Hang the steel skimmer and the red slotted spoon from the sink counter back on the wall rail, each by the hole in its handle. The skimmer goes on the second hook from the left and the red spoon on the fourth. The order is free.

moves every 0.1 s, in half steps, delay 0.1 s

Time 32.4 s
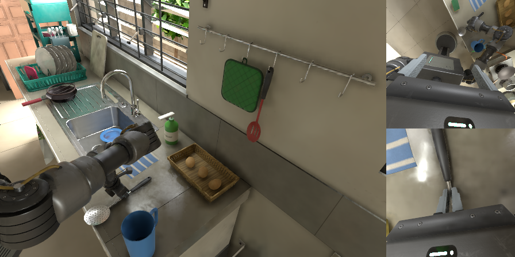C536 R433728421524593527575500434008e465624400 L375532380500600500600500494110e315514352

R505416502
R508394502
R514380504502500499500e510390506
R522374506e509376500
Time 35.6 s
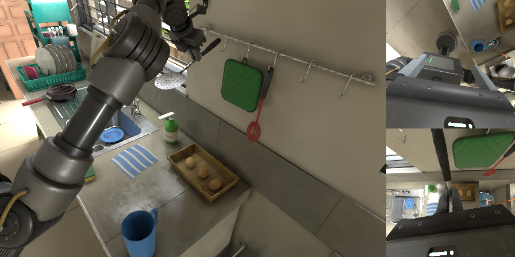C536 R508572454536580548580500440008e475537364 L375532381500600500600500494110e315514352

hold
hold
hold
hold
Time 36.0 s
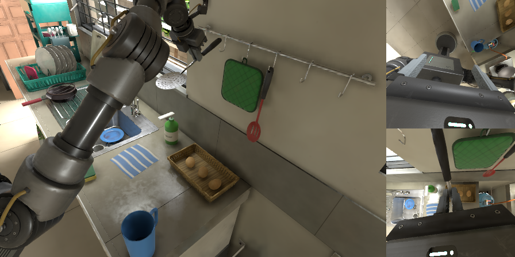C536 R508572454536580548580500440008e475538364 L375532380500600500600500494110e315514352

hold
hold
R499500498
hold
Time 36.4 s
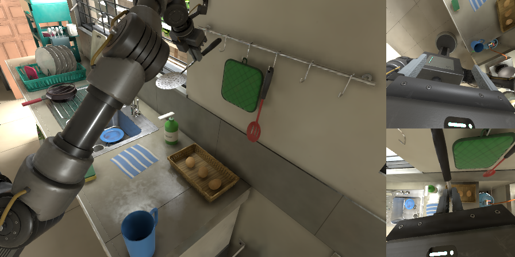C536 R508572455536580548580500440008e475538364 L375532381500600500600500494110e315514352

hold
R500500500
hold
hold
R501504502500500500504
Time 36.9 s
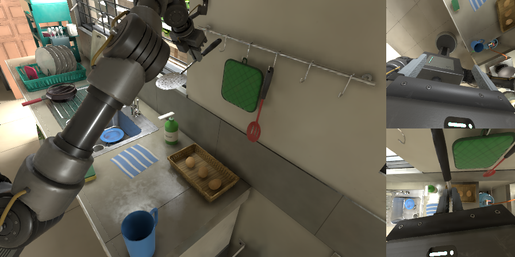C536 R508573455536580548580500440008e475538364 L375532381500600500600500494110e315514352

R505508504498500501500
R507516510
R508518511498500501500
R507520508
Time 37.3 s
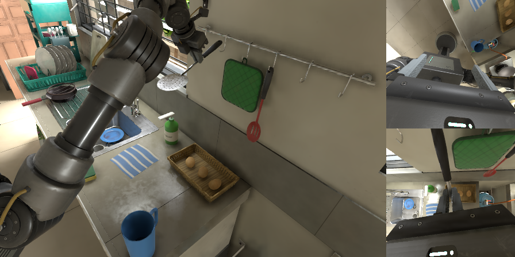C536 R509575456536580548580500440009e475539366 L375532380500600500600500494110e315514352

R505516504
R503514501
R500512500
R499514498502500499500
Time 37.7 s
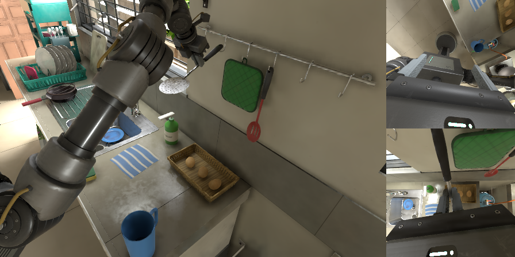C536 R511579457536581547580500440009e477541367 L375532381500600500600500494110e315514352

R498514501504500498500
R499516503505500497500
R500518504506502494500
R499528510513508491500
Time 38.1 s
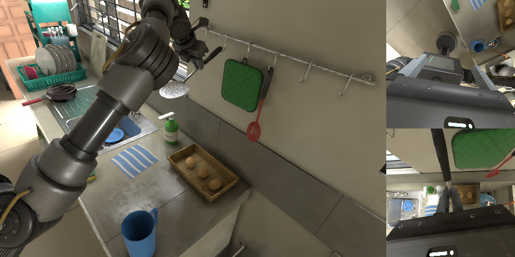C536 R510581457537579549580500440009e480542365 L375532380500600500600500494110e315514352

R495536516519512485500
R495538521522514481500e530530500
R497536524523514480500e521534514
R500536525523516479500e513534520
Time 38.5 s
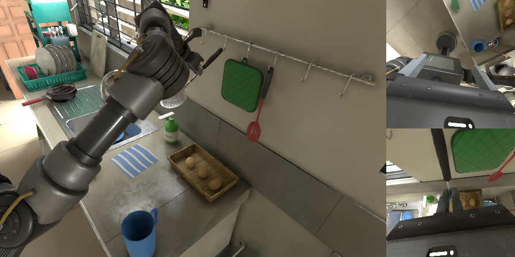C536 R510589461549567555575500433009e485546363 L375532380500600500600500494110e315514352

R503536526523514479500e507534526
R507534526523512476500e506538531
R512532526523510476500e504538532
R518530524523508476500e510542527
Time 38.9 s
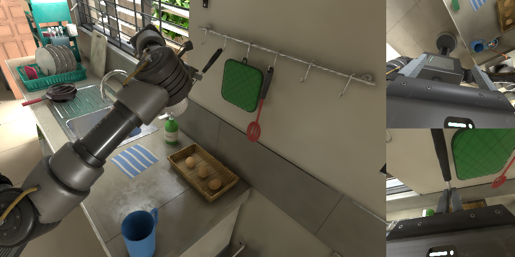C536 R511596466564549559568500426009e488553368 L375532381500600500600500494110e315515352

R521528523523502476500e519550522
R526528522522500474500e526556513
R529526523522500474500e526558511
R530524525524500473500e525558509
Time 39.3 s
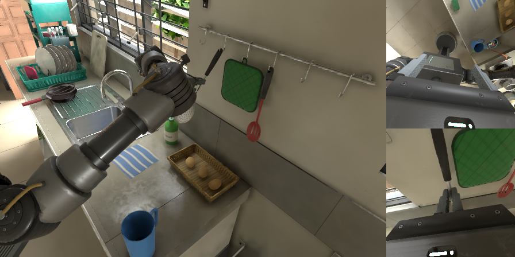C536 R516602471573527563566499425009e491563373 L375532380500600500600500494110e315514352

R529522528525498475500e523554505
R529518528524498473500e516544505
R531516528522500474500e507536508
R533512527522500474500e494524519
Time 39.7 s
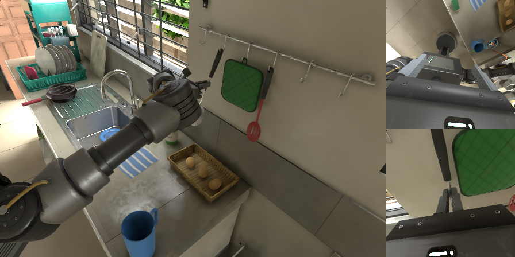C536 R522606477575503566566500425009e495573375 L375532381500600500600500494110e315515352

R534510529522498474500e485520526
R530506527520498478500e485524526
R525502525517498482500e494538519
R519498519513498486500e501542515
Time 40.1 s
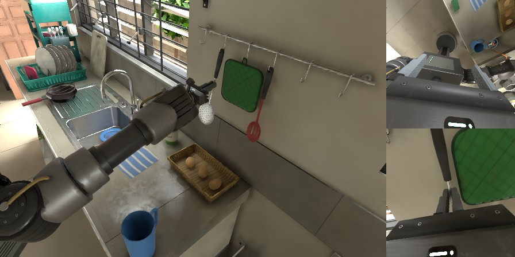C536 R529608482574481564566500424009e493579379 L375532381500600500600500494110e315514352

R517496514509498488500e503538510
Re501524506
R501496502503500496500
hold
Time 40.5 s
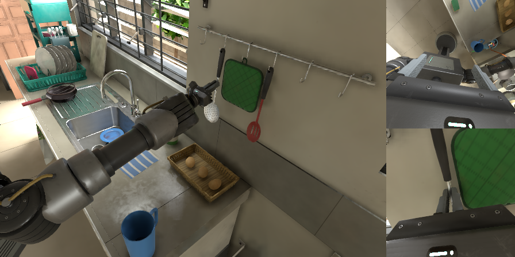C536 R532608485572473564566500425009e493586381 L375532381500600500600500494110e315514352

hold
hold
hold
R502500499500500500532
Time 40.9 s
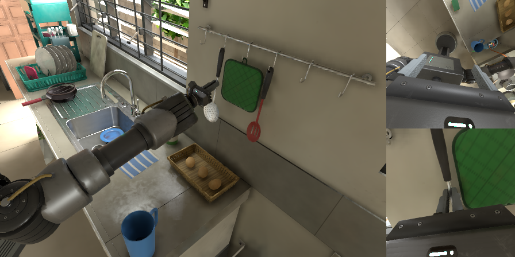C536 R532608485572473563566500425009e493586381 L375532381500600500600500494110e315514352

hold
hold
R497498499
hold
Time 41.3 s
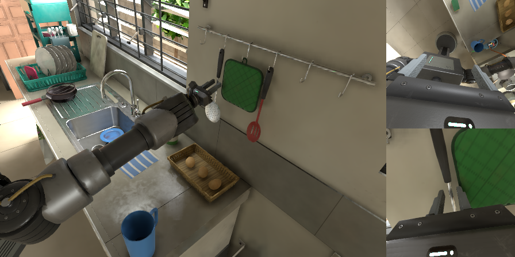C536 R532608485572473563566500425037e493586381 L375532380500600500600500494110e315514352

hold
hold
R493500495
R483502486498498501500e509492488
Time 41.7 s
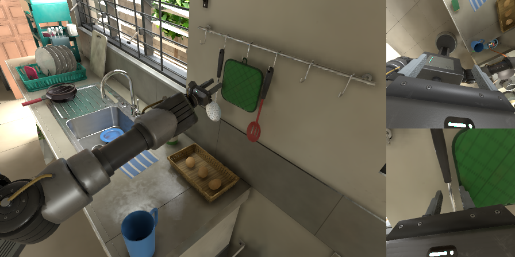C536 R532608485572473563566500425041e493586381 L375532380500600500600500494110e315514352

R470502475496496502500e522492474
R460504465496494505500e531494465
R448506455493490508500e537492455
R442508452491486509500e536490453
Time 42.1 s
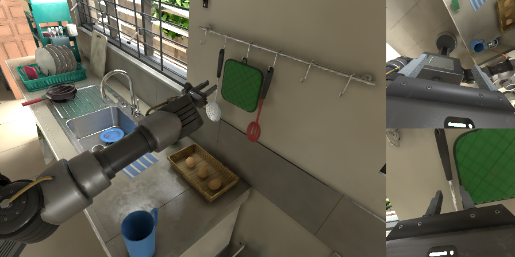C536 R525609479571476566568500427041e497585377 L375532381500600500600500494110e315514352

R443510454490484510500e538492452
R448510460490484510500e531498456
R459506467490486507500e528506460
R468504479492488507500e523512467
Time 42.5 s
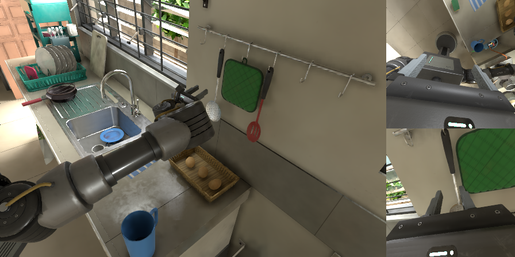C536 R514611471565486574575500434041e504583368 L375532380500600500600500494110e315514352

R483502489e517510482
hold
hold
hold
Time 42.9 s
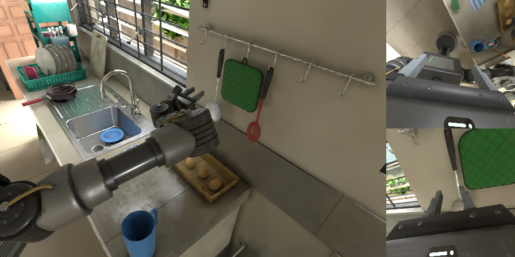C536 R511611468563490577578500437041e507585363 L375532380500600500600500494110e315514352

hold
hold
hold
hold
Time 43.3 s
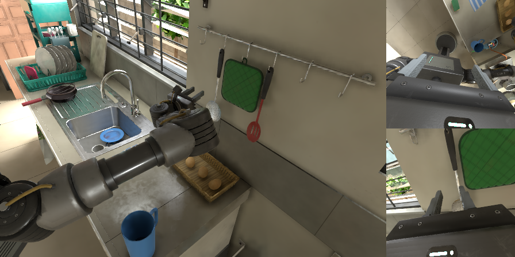C536 R511611469562490577578500437041e507585363 L375532380500600500600500494110e315514352

hold
hold
hold
hold
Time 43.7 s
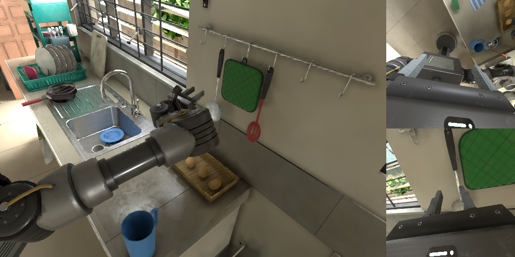C536 R511611469562490577578500437041e507585363 L375532380500600500600500494110e315514352

hold
hold
hold
hold
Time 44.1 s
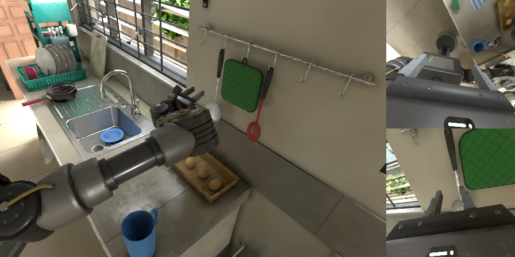C536 R511611469562490577578500437041e507585363 L375532380500600500600500494110e315514352

done
